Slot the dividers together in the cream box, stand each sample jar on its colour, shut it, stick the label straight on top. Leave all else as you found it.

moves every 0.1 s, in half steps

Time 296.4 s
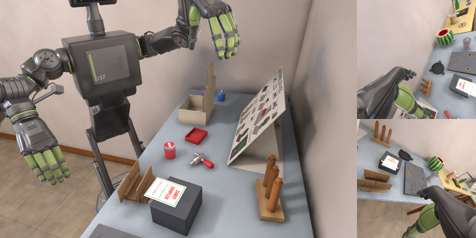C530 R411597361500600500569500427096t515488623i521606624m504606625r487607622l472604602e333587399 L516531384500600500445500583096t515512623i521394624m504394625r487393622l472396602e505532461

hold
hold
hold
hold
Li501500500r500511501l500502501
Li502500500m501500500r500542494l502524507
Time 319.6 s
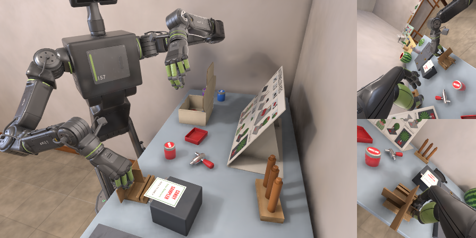C530 R449628370500600500596500474000t515538625i524553626m507553626r490540566l479539560e359603399 L499567425524596483531509595022t515472624i524435625m506435625r490460566l479461559e539542514

Rt501517493i498493496m499494495r500500497l500500497
Rt502521492i497490496m499491496
Rr500500497l501500497
Rt502519493m499491496r500500497
Rr500500497l501500498
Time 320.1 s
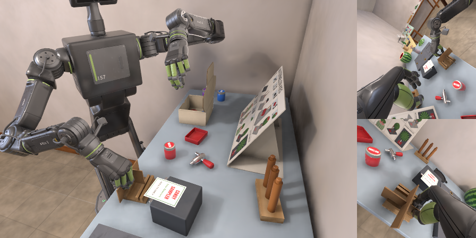C530 R449628370500600500596500474000t515540624i524553626m506553625r490540562l479539556e359603399 L499567425524596483531509595022t515472624i524435625m506435625r490460566l479461559e539542514

Rr500500497l500500498
R498496502 L498492500
R498482502r500500497l500500498 L491464486
R498466500 L485432473
R498458500 L480418465
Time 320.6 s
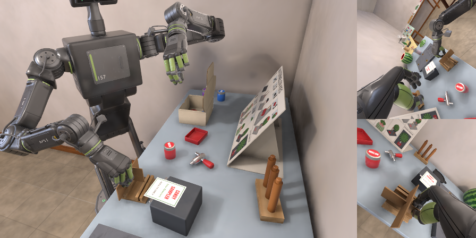C530 R449625371500600500596500474000t515540624i524553626m506553625r491540558l479539553e359601398 L498560422524596483531509595022t515472624i524435625m506435625r490460566l479461559e537539510

R498460500r499501499l500501499 L482416463
R498460502 L482418465e474452453
R500460502 L483424469e472454459
R500476502r500501499l500501499 L489452482
R500490502
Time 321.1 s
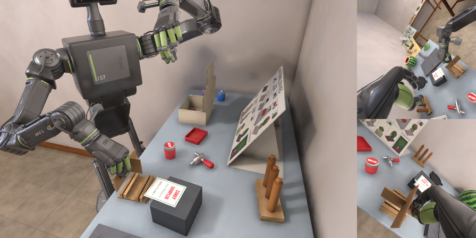C530 R449616370500600500596500474000t515540624i524553626m506553625r490541557l479541552e361598396 L494541413524596483531509595022t515472624i524435625m506435625r490460566l479461559e531528499

hold
R500498502500498500500r500502499l500501500
hold
R498498502
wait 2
B500500501
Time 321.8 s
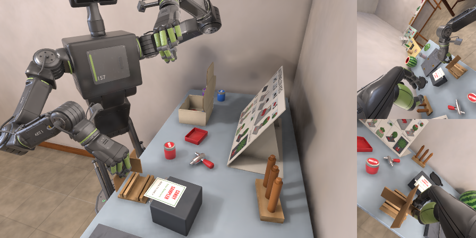C530 R449616370500600500597500474000t515540624i524553626m506553625r490543556l478542551e361598396 L494541413524596483531509595022t515472624i524435625m506435625r490460566l479461559e531528499

B500500502
B500500503
B500500503
B500500503
B500500504
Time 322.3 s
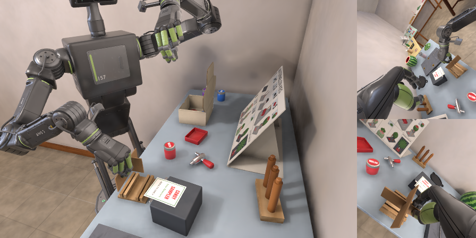C530 R450616371500600500597500475000t515540624i524553626m506553625r490543556l478542551e362598395 L495541413524596483530509595022t515472624i524435625m506435625r490460566l479461559e531528500

B500500505
B500500506
B500500506
B501500506
B501500507
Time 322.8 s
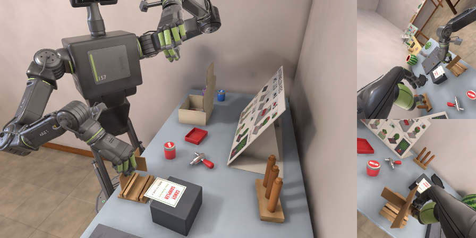C530 R453616372500600500597500477000t515540624i524553626m506553625r490543556l478542551e364598394 L497541415524596483528509595022t515472624i524435625m506435625r490460566l479461559e531528502

B500500507
B500501508
B500501508
B500500508
B500500508
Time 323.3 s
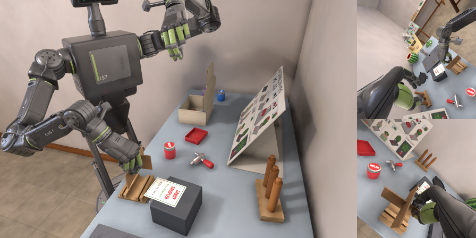C530 R458616373500600500598500480000t515540624i524553626m506553625r490543556l478542551e367598393 L499541418525596484525509596022t515472624i524435625m506435625r490460566l479461559e531528506

B500500509
B500500509
B501500509
B501500509
B500500509
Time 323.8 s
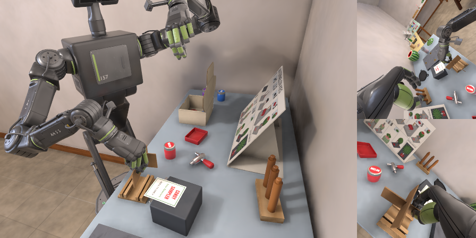C530 R462616374500600500599500484000t515540624i524553626m506553625r490543556l478542551e371598391 L502541421525596485522509597022t515472624i524435625m506435625r490460566l479461559e531528510

B500500508
B500500508
B500500508
B500501509
B501501508
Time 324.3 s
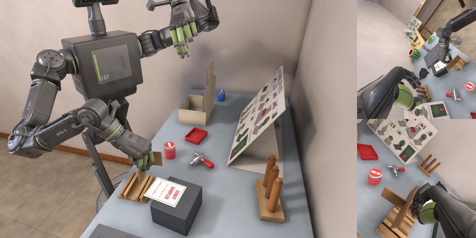C530 R466616376500600500599500487000t515540624i524553626m506553625r490543556l478542551e375598390 L505541424526596486519509598022t515472624i524435625m506435625r490460566l479461559e531528514

B501500508
B500500507
B500500507
B500500506
B500500506
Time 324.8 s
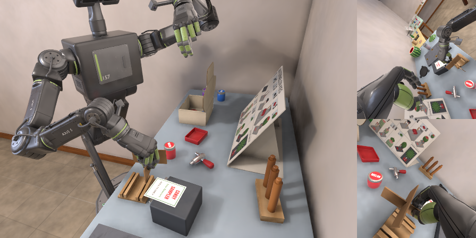C530 R470616378500600500599500490000t515540624i524553626m506553625r490543556l478542551e378598389 L507541426526596487516509598022t515472624i524435625m506435625r490460566l479461559e531528517

B500500506
B500500505
B500500504
B500500504
B500500504
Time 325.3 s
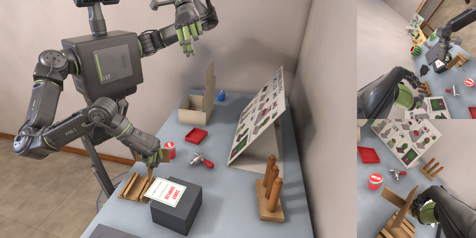C530 R472616379500600500600500491000t515540624i524553626m506553625r490543556l478542551e380598389 L508541428526596487515509598022t515472624i524435625m506435625r490460566l479461559e531528519

hold
B500500501
hold
hold
Rt502518492i497489495 B500500501
hold
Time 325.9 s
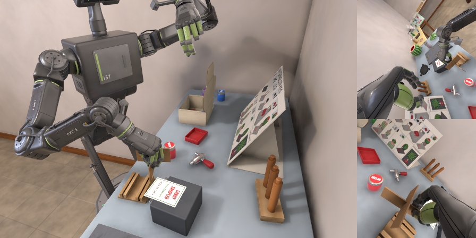C530 R473616379500600500600500492000t515540624i523553625m506553625r490543556l478542551e381598389 L509541429526596487514509599022t515472624i524435625m506435625r490460566l479461559e530528520

B500500502
B500500502
B500500503
B501500504
B501500505
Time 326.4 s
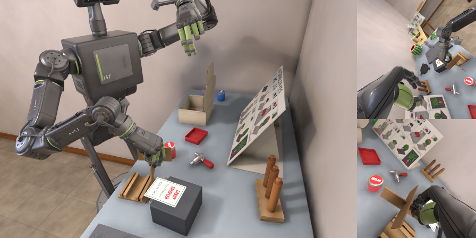C530 R474616380500600500600500493000t515540624i523553625m506553625r490543556l478542551e382598388 L510541430527596487513509599022t515472624i524435625m506435625r490460566l479461559e530528521

B500500505
B500501505
B500501505
L498496504 B500500506
B500500507
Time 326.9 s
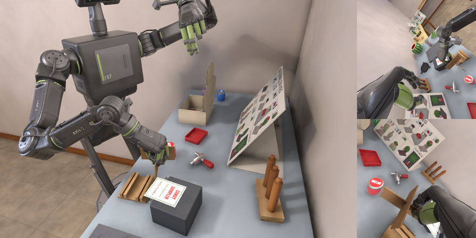C530 R477616381500600500600500495000t515540624i523553625m506553625r490543556l478542551e384598388 L512541432527596488511509599022t515472624i524435625m506435625r490460566l479461559e530528523

B500500508
B500500508
B500500508
B501500508
B501500508
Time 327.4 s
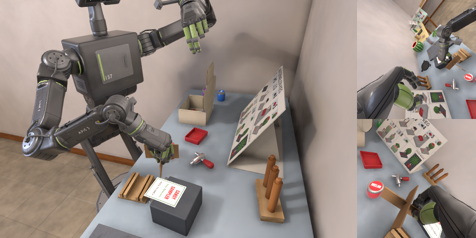C530 R480616383500600500600500498000t515540624i523553625m506553625r490543556l478542551e388598387 L514541435527596489508509599022t515472624i524435625m506435625r490460566l479461559e529528527

B500500508
B500500509
B500500509
B500500509
B500501509
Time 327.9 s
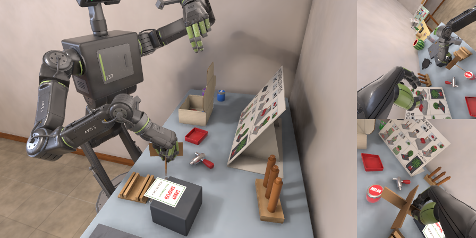C530 R484616386500600500600500502000t515540624i523553625m506553625r490543556l478542551e392598386 L516541438527596490504509599022t515472624i524435625m506435625r490460566l479461559e529528531

B500501509
B501500509
B501500509
B500500508
B500500508
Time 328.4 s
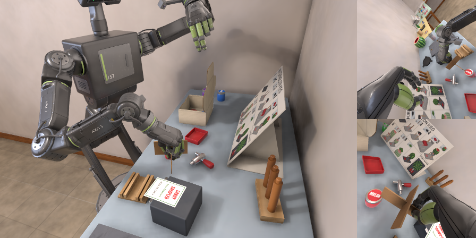C530 R488616388500600500600500505000t515540624i523553625m506553625r490543556l478542551e396598386 L518541441528596491501509600022t515472624i524435625m506435625r490460566l479461559e528528535

B500500508
B500500507
B500500507
B500500507
B500500506
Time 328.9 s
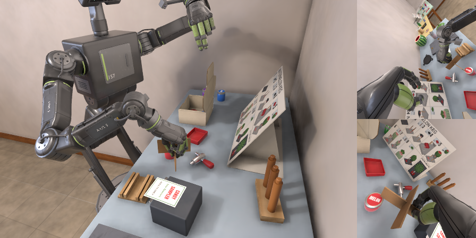C530 R491616390500600500600500507000t515540624i523553625m506553625r490543556l478542551e399598385 L520541445528596491499509600022t515472624i524435625m506435625r490460566l479461559e527528538

B500500505
Rt502518493i499490496m500491495 B501500505
B501500505
B500500504
B500500503
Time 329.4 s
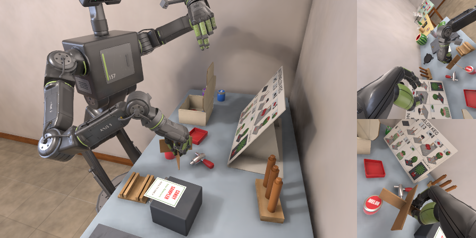C530 R494616391500600500600500509000t515540624i525552625m507553625r490543556l478542551e401598385 L521541446528596492497509600022t515472624i524435625m506435625r490460566l479461559e526528540

B500500502
B500500502
hold
hold
hold
B500501501
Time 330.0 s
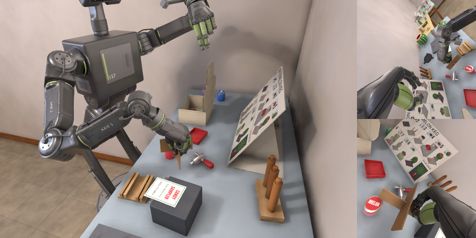C530 R494616392500600500600500510000t515540624i525552625m507553625r490543556l478542551e402598385 L521541447528596492496509599022t515472624i524435625m506435625r490460566l479461559e526528541

B500501502
B500500503
B500500503
B500500504
B500500504
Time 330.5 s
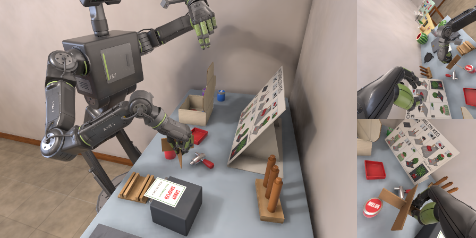C530 R495616393500600500599500511000t515540624i525552625m507553625r490543556l478542551e403598385 L522541449528596492495509599022t515472624i524435625m506435625r490460566l479461559e526528542

Rt503518492 B500500505
B500500506
B500500507
B501500507
B501500507
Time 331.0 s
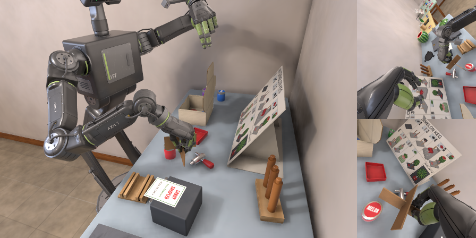C530 R498616395500600500599500513000t515540624i525552625m507553625r490543556l478542551e406598385 L523541451528596493493509599022t515472624i524435625m506435625r490460566l479461559e525528545

B500500507
B500500508
B500500509
B500500509
B500500508
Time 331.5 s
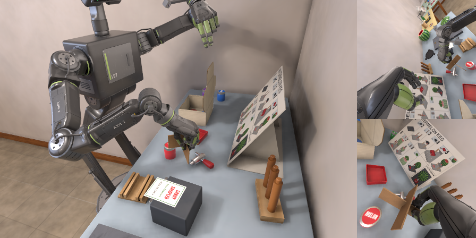C530 R501616398500600500599500516000t515540624i525552625m507553625r490543556l478542551e410598385 L525541455529596494490509599022t515472624i524435625m506435625r490460566l479461559e523528548

B500501508
B500501509
B501500509
B501500509
B500500509
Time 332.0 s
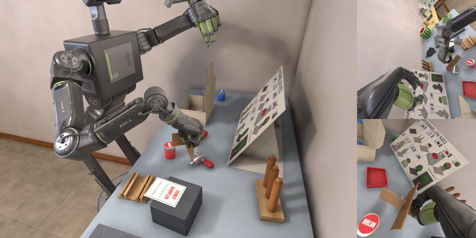C530 R505616401500600500598500520000t515540624i525552625m507553625r490543556l478542551e414598385 L527541458529596495486509599022t515472624i524435625m506435625r490460566l479461559e522528552

Rt503518493m498490494 B500500508
B500500508
B500500508
B500500507
B500500506
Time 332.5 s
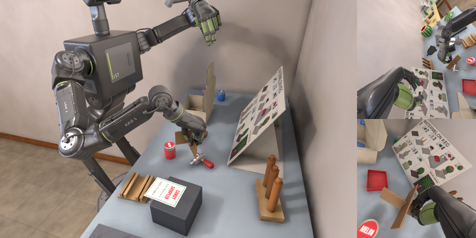C530 R508616404500600500597500522000t515539624i525552625m506552625r490543556l478542551e417598385 L528541462529596496484509598022t515472624i524435625m506435625r490460566l479461559e521528555

B500500506
B501500506
B501500506
B500500505
B500500504
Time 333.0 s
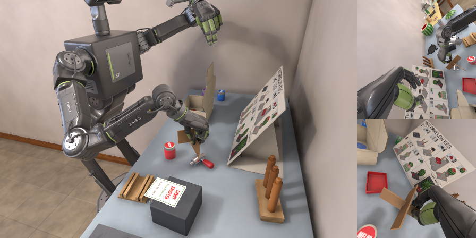C530 R510616406500600500597500524000t515539624i525552625m506552625r490543556l478542551e420598385 L529541464529596496481509598022t515472624i524435625m506435625r490460566l479461559e520528557

B500501503
hold
B500500501
hold
hold
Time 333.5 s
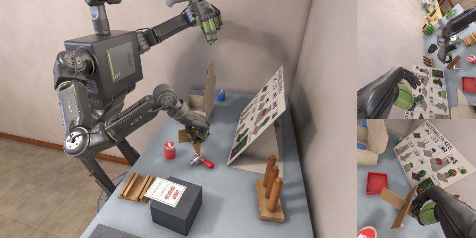C530 R511616406500600500597500525000t515539624i525552625m506552625r490543556l478542551e421598385 L529541465529596496481509598022t515472624i524435625m506435625r490460566l479461559e519528558

hold
hold
hold
Re500490494
Re493470478
Re491452468
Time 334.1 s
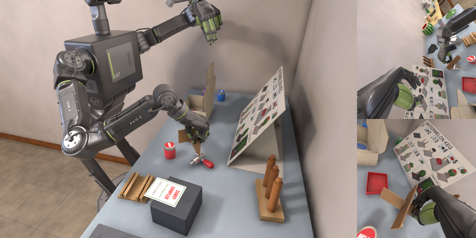C530 R511616406500600500597500525000t515539624i525552625m506552625r490543556l478542551e420595383 L529541465529596497481509598022t515472624i524435625m506435625r490460566l479461559e519528558

Re491448468
Re493446470
R498498502t504519493i496490496m499491496e495446474
Re497444478
Re497446482
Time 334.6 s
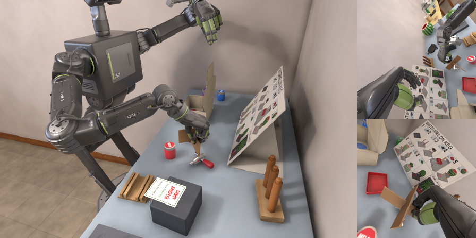C530 R511616406500600500597500525000t516540624i523553625m506552625r490543556l478542551e418580375 L529541465529596497481509598022t515472624i524435625m506435625r490460566l479461559e519528558

Re499450486
Re501450488
Re504450490
Re504448492
Re508448496
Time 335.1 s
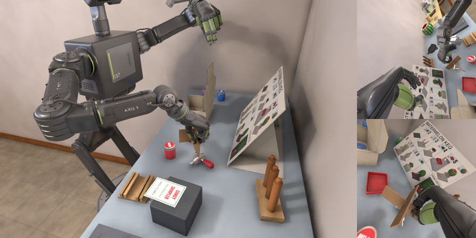C530 R511616406500600500597500525000t516540624i523553626m506552625r490543556l478542551e418566372 L529541465529596497481509598022t515472624i524435625m506435625r490460566l479461559e519528558

hold
hold
hold
hold
R485470529498506502500e504480500
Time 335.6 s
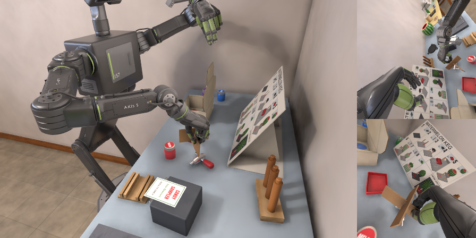C530 R511615407500600500597500524000t516540624i523553626m506552625r490543556l478542551e418563371 L529541465529596497481509598022t515472624i524435625m506435625r490460566l479461559e519528558

R473440559496514504500e512462501
R469428573494518502500
R470436577494518502500
R470444579496520504500t503518493m499491495
R470452583496520504500
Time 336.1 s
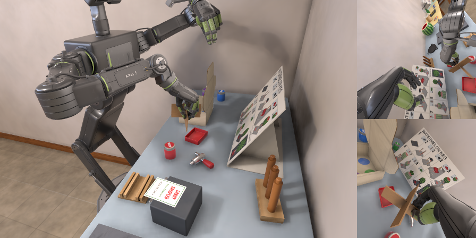C530 R503599427497600496600504507000t516540624i523553626m506552625r490543556l478542551e424553373 L529541465529596497481509598022t515472624i524435625m506435625r490460566l479461559e519528558

R472462587498520502500
R474468593498522500500
R480480597498522500500e582472550
R489494601500520500500e589472566
R501506600500520498500e589484572
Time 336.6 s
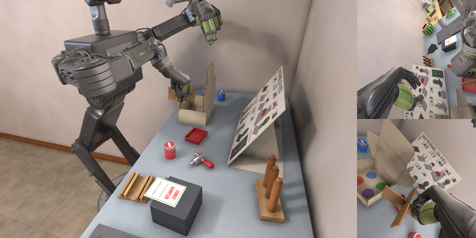C530 R498594453496600496599504488000t516540624i523553626m506552625r490543556l478542551e443545385 L529541465529596497481509598022t515472624i524435625m506435625r490460566l479461559e519528558

R509514598502520498500
R518522593502518498500
R526530589502516498500
R536534584504514496500
R542536580504512496500e550524586
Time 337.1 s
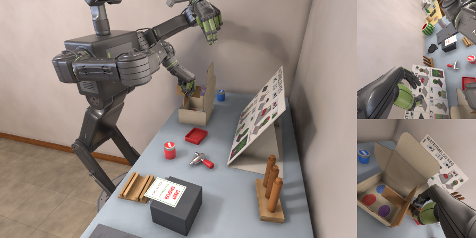C530 R505601475497600498596502474000t516540624i523553626m506552625r490543556l478542551e464548408 L529541465529596497481509598022t515472624i524435625m506435625r490460566l479461559e519528558

R545536574504510496500t502518493e540522580
R547534568504510494500e531524573
R528522541
R509506514502502498500
R498498498
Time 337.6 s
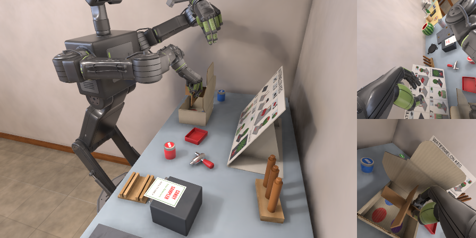C530 R515608489500600500594500467000t515540624i523553626m506552625r490543556l478542551e471553424 L529541465529596496481509598022t515472624i524435625m506435625r490460566l479461559e519528558

hold
hold
hold
R498498498
hold
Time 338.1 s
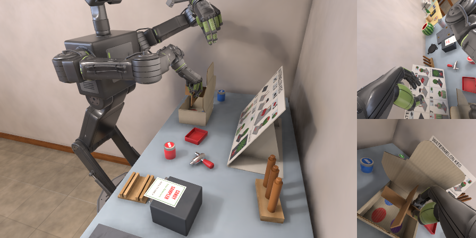C530 R515608488500600500594500467000t515540624i523553626m506552625r490543556l478542551e471553423 L529541465529596496481509598022t515472624i524435625m506435625r490460566l479461559e519528558

hold
hold
R502512496500496490500e500524492
R506528496499492484500e495546486
R502542496499494488500e496558492
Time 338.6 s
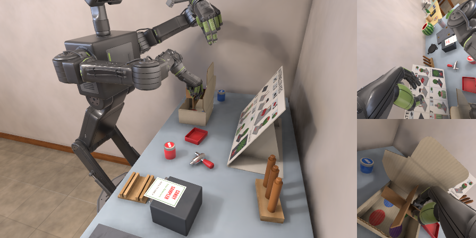C530 R516612488507600499595493471000t515540624i523553626m506552625r490543556l478542551e471558422 L529541465529596496481509598022t515472624i524435625m506435625r490460566l479461559e519528558

R500546498e494564496
R498548500e492566500
R498548500e490564502
R498546498e488560503
R498540498e486556503
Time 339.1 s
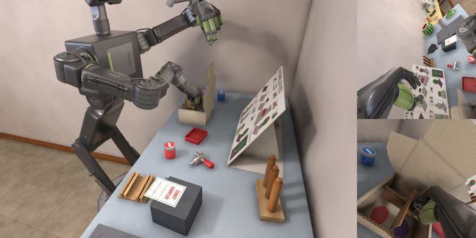C530 R516626488508600499595493471000t515540624i523553626m506552625r490543556l478542551e468575422 L529541465529596496481509598022t515472624i524435625m506435625r490460566l479461559e519528558

R496532500e486548503
R496522500e490534502
R498510500
hold
hold
hold
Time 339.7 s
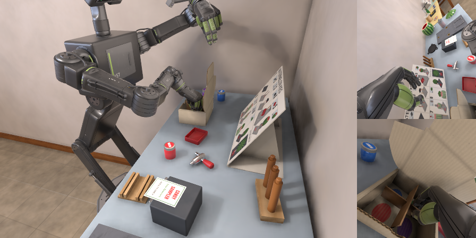C530 R516630488508600499595492471000t515540624i523553626m506552625r490543556l478542551e466582422 L529541465529596496481509598022t515472624i524435625m506435625r490460566l479461559e519528558

Rt501509497i499495498m500496498
Rt501500500i500499500m500499500
Rt500498500i500502500m500502500
Rt500496500i500504500m500504500
Rt500493500i500510500m500510500r500499502l500499501
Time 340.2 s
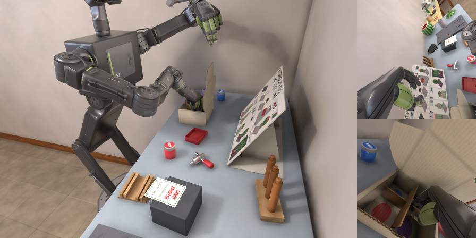C530 R516630488508600499595492471002t515537624i523554626m507554625r490543556l478542551e466582422 L529541465529596496481509598022t515472624i524435625m506435625r490460566l479461559e519528558

Rt500493500r500497503l501498505
Rt500496500i500505500m500505500r500498506l500499503
Rt500499500i501501500r500499504l501498503
Rl501498503
Rr500500502
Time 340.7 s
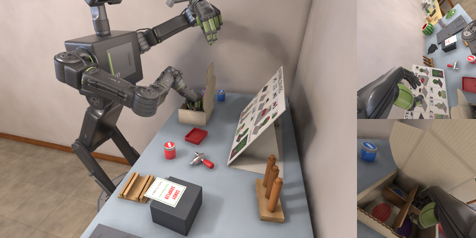C530 R516630488508600499595492471017t515531624i524563626m507562625r490540562l479539556e466582422 L529541465529596496481509598022t515472624i524435625m506435625r490460566l479461559e519528558

Rr500500502l500500502
Rr500500502
R498488498r500500502l500500501
R498472498r500500502l500500502
R496460498r500500502
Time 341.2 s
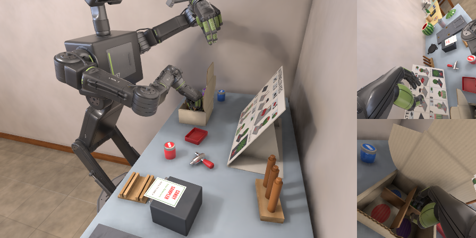C530 R516628488508600499595492471017t515531624i524563626m507562625r490540565l479538559e467581422 L529541465529596496481509598022t515472624i524435625m506435625r490460566l479461559e519528558

R496458500
R498458500
R498458500
R502466508500500492500
R509480520495500482500e511484522
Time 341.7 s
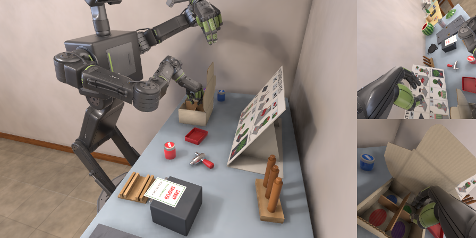C530 R517617488510600499595490471017t515531624i524563626m507562625r490540566l478539560e468577422 L529541465529596496481509598022t515472624i524435625m506435625r490460566l479461559e519528558

R513490529493502474500
R516494533491502470500
R511498526493500476500e506512534
R505498512e501512516
hold
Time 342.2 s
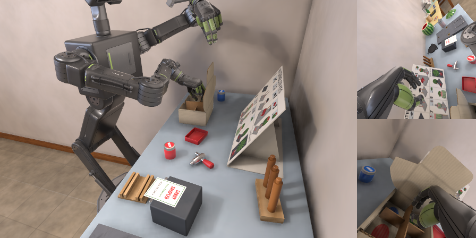C530 R521616495529595493591470472017t515531624i524563626m507562625r490540566l478539560e470577430 L529541465529596496481509598022t515472624i524435625m506435625r490460566l479461559e519528558

hold
hold
hold
R498504500e496512502
R498512500e494522504
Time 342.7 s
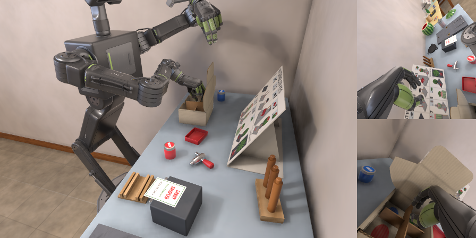C530 R521616495529595493591470472017t515531624i524563626m507562625r490540566l478539560e470578430 L529541465529596496481509598022t515472624i524435625m506435625r490460566l479461559e519528558

R496518500e492528502
R496518500e492528502
R498518498e490528502
R498518498e490526502
R498520498t500498501e490526502
